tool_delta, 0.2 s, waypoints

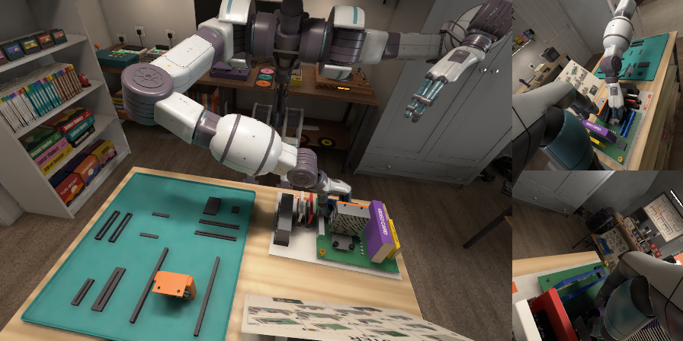R 306 635 502, 22 94 -25, 93 -12 34, 8, tips 22 38 154, 23 78 155, 9 54 93. L 517 309 656, 0 100 0, 75 0 66, 119, tips 21 12 152, 34 -127 155, 9 -129 155. Base. Camera 694, 4 67 74, 100 -7 0

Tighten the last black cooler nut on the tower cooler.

R500500500500500500493t500506500i501494500m500500500 L500500500500500500500t501500500i500498500m500499500 B500500500
